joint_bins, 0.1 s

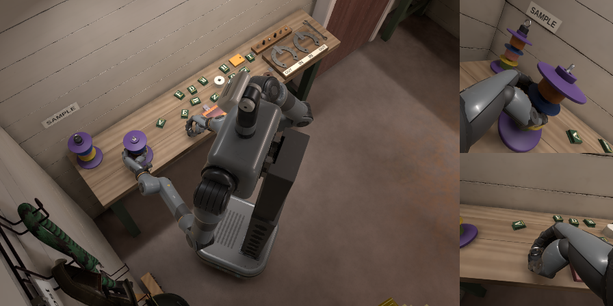R joints -38 27 -31 115 -42 -38 110, 358 -199 45, 34 37 -86, 73 -68 0, 24, tips 16 27 123, 25 67 125, 6 68 124, -13 42 57. L joints -1 17 -39 82 -14 4 105, 534 -1 84, 23 -91 -34, -97 -24 0, 48, tips 17 -14 124, 26 -78 125, 6 -79 124, -16 -89 121. Torso joints 836. Base. Camera -88 600 1685, 13 -42 -90, -93 -37 4

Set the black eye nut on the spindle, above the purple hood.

134 129 124 138 136 114 119 24 127 126 128 128 129 128 128 130 128 128 128 128 129 127 128 126 128 129 128 88 128 128 128 128 128 128 128 128 128 128 128 128 129 128 128 128
